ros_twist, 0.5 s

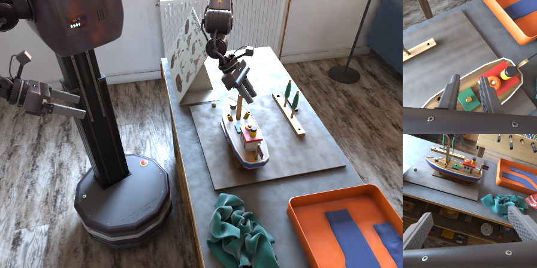R 406 -177 402, 34 79 -52, 94 -21 28, 110. L 537 350 250, 56 28 -78, 44 -90 0, 28. Base. Camera 1136 -343 945, -56 45 -69, 63 78 -1

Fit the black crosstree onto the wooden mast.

right_twist: {linear: {x: 0.000, y: 0.001, z: 0.000}, angular: {x: 0.00, y: 0.00, z: 0.00}}
right_gripper: {position: 0.110}
left_twist: {linear: {x: -0.028, y: 0.233, z: -0.002}, angular: {x: 0.00, y: 0.04, z: -0.62}}
left_gripper: {position: 0.028}
cmd_vel: {linear: {x: 0.000, y: 0.000}, angular: {z: 0.000}}
